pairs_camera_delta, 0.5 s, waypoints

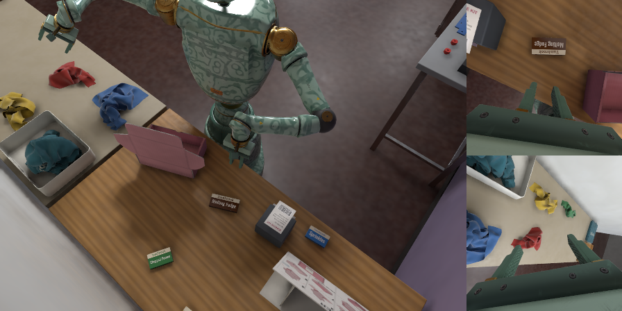R -714 -446 1356, -63 31 71, -77 -34 -54, 90. L 12 29 1335, -9 66 75, -90 -38 23, 30. Base. Camera 1334, 0 -50 -86

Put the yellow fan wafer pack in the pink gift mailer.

R: position x=+0 y=+0 z=+0 | L: position x=+0 y=+0 z=+0 | base forward=+9 left=+12 turn_left=+2.3
